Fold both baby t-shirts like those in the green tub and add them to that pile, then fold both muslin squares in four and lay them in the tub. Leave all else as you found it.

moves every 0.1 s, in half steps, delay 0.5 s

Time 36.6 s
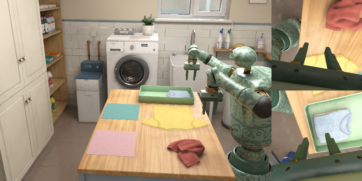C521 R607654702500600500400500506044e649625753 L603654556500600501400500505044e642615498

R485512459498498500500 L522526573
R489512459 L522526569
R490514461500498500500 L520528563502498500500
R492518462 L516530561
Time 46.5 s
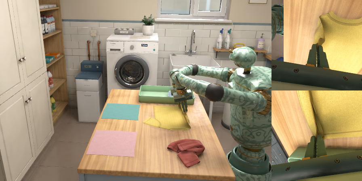C521 R585688669527596499404527501004e616640725 L578677608528596500404528502004e603618547

R494512500499500490500 L468538502499500490500e490552541
R494514500499500490500 L476544501500500492500e488558539
R496516498500500492500 L482548501500500494500e494552534
R498514500502500494500 L488540501500500496500e498538528
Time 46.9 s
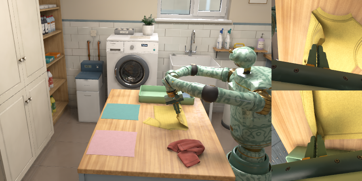C521 R582690669533594500406533501004e614639721 L569681608534594499406534502004e600624556

R500510500500500496500 L496528500500500496500e499530518
R502504500500500498500 L500514500
L500506500
hold
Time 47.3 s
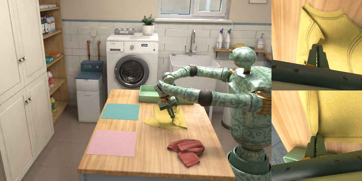C521 R581693669540592499408540501004e612641718 L563691609541591499409541502004e598635565

hold
R500500500
hold
hold
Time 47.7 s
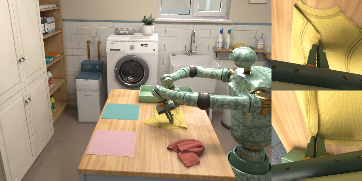C521 R581694669542591499409542501004e612641716 L562695609542591499409542502004e598639567

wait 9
R500496500500500500526 L500496500500500500526
R498494500 L498494500
R496494500 L496492500
R496494500 L496494500
L498496500
hold
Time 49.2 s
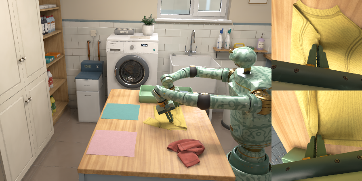C521 R580695669542591499409542502007e612641716 L562695609542591499409542502007e598639567

hold
hold
hold
hold
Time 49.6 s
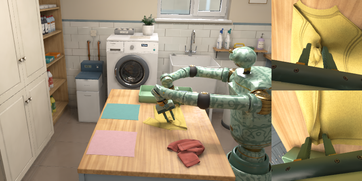C521 R579693669542591499409542502030e612640716 L561694609542591499410543502030e598639569

L502498500
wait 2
L502498500
R498496500 L498494498
R492486498 L492486498
R484476499500500502500 L486478501500500502500
R478468499500500506500 L480470501500500506500
R472464502501500512500 L478464501501500512500
R472466502499500522500 L480464501499500522500e498482474
R472466500500500528500 L480464499500500528500
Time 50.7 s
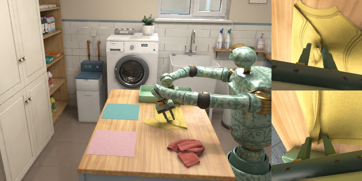C521 R579693669542591499409542502030e611639715 L561693608542591499409542502030e598638570

R472468500500500530500 L484466499502500530500
R472468500500500530500e507496516 L486468501502500530500
R472470500502500530500 L488470499500500530500
R476476501502500526500 L492476500500500526500
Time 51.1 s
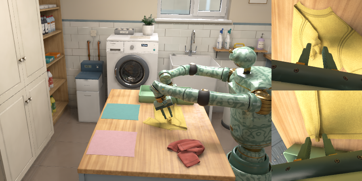C521 R573686669536593499407536501030e611634714 L556686609536593499407536502030e598634571

R482482499499500520500 L496482500501500520500
R488488501499500514500 L500488500501500514500
hold
R500498500500500502500
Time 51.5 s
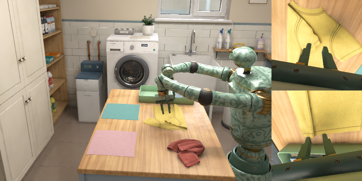C521 R567679669514599500401514502030e613632717 L552679609514599499401514503030e598630560

hold
hold
hold
B503500500
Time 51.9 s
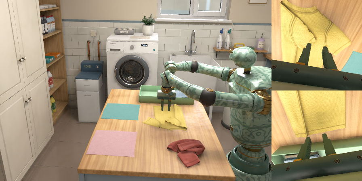C521 R563676669500600500400501502030e614632719 L551676609500600500400500503030e599629555

B507500500
B510500500
B512500500
B514500500
B516500500
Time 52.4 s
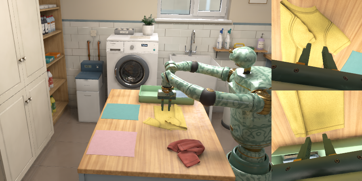C521 R563676669500600500400500502030e613632719 L551676609500600500400500503030e598629556

B516500500
B516500500
B514500500
B511500500
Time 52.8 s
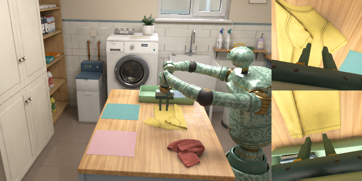C521 R558676670500600500400500502030e608632720 L546676609500600500400500503030e593629556

B509500500
hold
B501500500
hold
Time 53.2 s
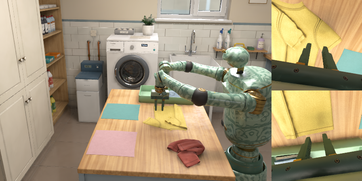C521 R551676670500600500400500502030e601632720 L539676610500600500400500503030e586629556

hold
hold
hold
hold
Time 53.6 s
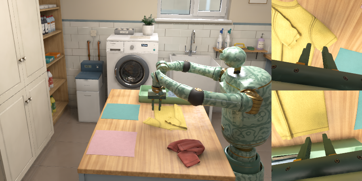C521 R548676670500600500400500502030e599632720 L536676610500600500400500503030e584629556

R498504500500500500506 L494504500500500500506
R494514498 L486514499
R492522498 L478522499
R490526499 L472526498
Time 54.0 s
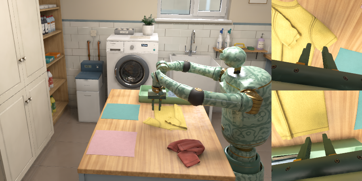C521 R548676670500600500400500502030e599632720 L536676610500600500400500503030e584629556

R488528499 L470528500
R488530499 L470530500500498502500
R488528499 L470530500
R488528499500500502500 L470528498
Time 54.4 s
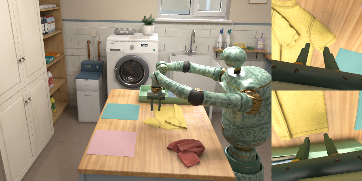C521 R547678670500600500400500501036e598634719 L534678610501600499400501503036e584631559

R490522499 L474522498
R494514500 L484516499
R498508500 L492506500
hold
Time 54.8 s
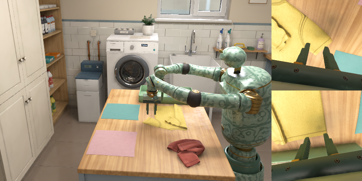C521 R544685670501600500400501501036e597637717 L527685609501600500400501502036e583635565

hold
hold
R500502500 L500504498
R500508502 L500510496
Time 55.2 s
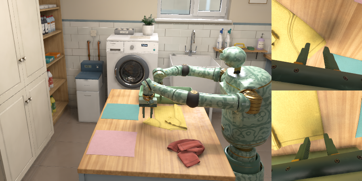C521 R542689670500600500400500502036e597639717 L522690609500600500400500502036e583638571

R498516504 L500516494
R498520504 L498520494
R500522502 L498522496
R500522500 L500520498
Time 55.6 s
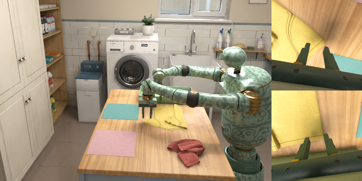C521 R542690670500600500400500502036e597640717 L522690609500600499400500502036e583638571

R500516500 L502516498
R502510500 L502512498
R502506500 L500506500
hold
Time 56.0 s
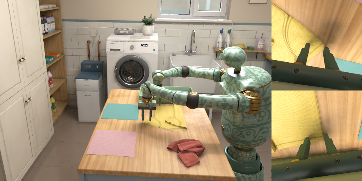C521 R542694670500600500400500502036e597642717 L522694608500600499400500502036e583640570

hold
hold
R508500500500500500490 L508500500500500500490
R514500499500500500490 L514500499500500500490
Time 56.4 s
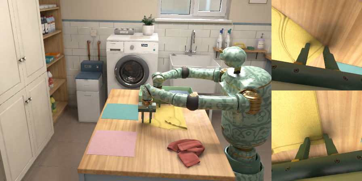C521 R541697670500600500400500501036e597644717 L522697608500600499400500502036e583642570

hold
hold
hold
hold
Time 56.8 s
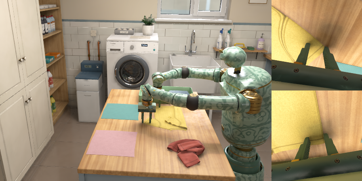C521 R542697670500600500400500501028e597644717 L522697608500600499400500502031e583642569

hold
R508500502500500500490 L508500500500500500490
R512500501 L512500499
R510500499 L510498499
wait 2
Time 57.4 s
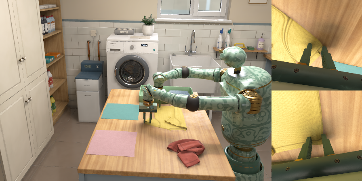C521 R543697670500600500400500502026e597644718 L523697608500600500400500502026e583642567

hold
hold
R504500500500500500492 L504500500500500500492
R506500500500500500492 L506500500500500500492
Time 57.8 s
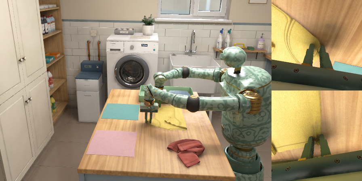C521 R545697670500600500400500501016e598644719 L525697608500600499400500502016e583642565

R504500500500500500495 L504500500500500500495
L502500500
hold
hold
hold
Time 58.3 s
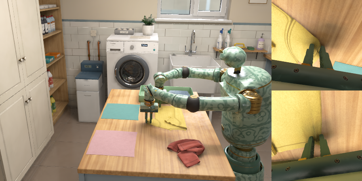C521 R545697670500600500400500501007e598644719 L525697608500600500400500502007e583642564

hold
R502496500500500502500 L504488500500500502500
R504492500500500504500 L506476500500500504500
R504486500500500506500 L512462499500500506500
R506482500500500508500 L518454499500500508500
R508482500499500510500 L524452499500500508500
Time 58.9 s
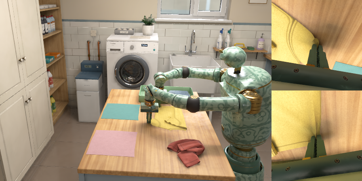C521 R545697670500600500400500501003e598644719 L526697608500600499400500502004e583642564

R508482500499500510500 L528456500500500508500
R508484500501500510500 L534462500500500508500e508468461
R510486499501502510500 L540466498500500508500e508468461
R512488499501500510500 L544468497500500508500e510476463
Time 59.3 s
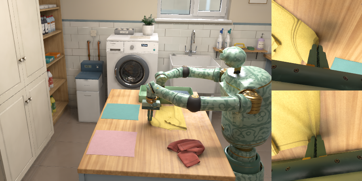C521 R546694670496600500400496501003e599643721 L528690608495600500400495502004e583639558

R514488499500500508500 L546474499500500508500
R514490499500500508500 L548478499500500508500
R514494499501500510500e509510513 L550484497500500508500
R512494499499500510500 L552490497498500508500
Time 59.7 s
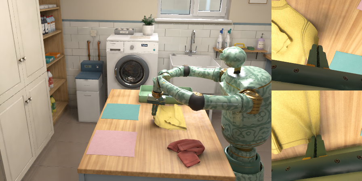C521 R548691670488599500401488502003e601642725 L535682607488599500401488502004e585632550

R514496499499500510500 L552494499498500508500
R514498499501500510500 L552498499500498508500
R514498499501500510500 L552502499500500508500
R514500499500500508500 L552508497500500508500
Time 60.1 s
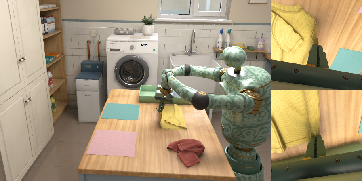C521 R551689670480598500402480502003e603643728 L547676607479598501402479502004e587628542

R514502499501500510500 L550514499500500508500
R514506499501500510500 L548520499498500508500
R512508499501500510500 L544524499499500510500
R510510499501500510500 L540530500501500510500
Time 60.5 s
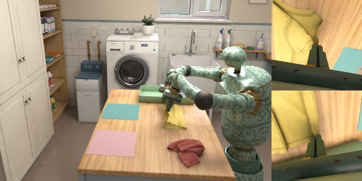C521 R554689670473596500404473502003e605644731 L558676607473596501404473502004e589625537

R508512500501500512500 L536536500501500510500
R508514500499500510500 L528542498501500510500
R506514500498500508500 L520544499500500508500
R504512500500500508500 L512536499500500506500
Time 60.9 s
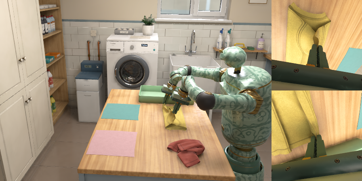C521 R556690669467594501406467502003e607645733 L567680607466594500406466502004e590625535

R504510498500500506500 L508528500500500504500
L504514502
L502504502500500502500
L502500500
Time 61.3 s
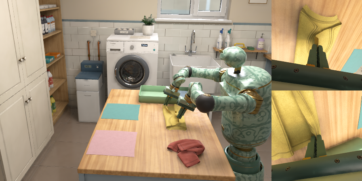C521 R557693669460592500408460502003e609648735 L573689607460592501408460501004e590629535

hold
hold
R504496502500500500527 L502496500498500500527
R508494502 L504494500
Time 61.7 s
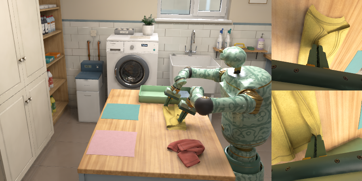C521 R558694669458591500409458502003e609649735 L574693607458591501409458501004e589632536

R510494499 L504494500
R510494499 L504494498
hold
L502498500
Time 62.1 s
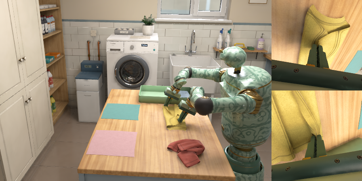C521 R558694669458591500409458502029e609649735 L574693607458591500409458502031e589631536

hold
hold
R508492500 L510488499
R516482499 L520478499
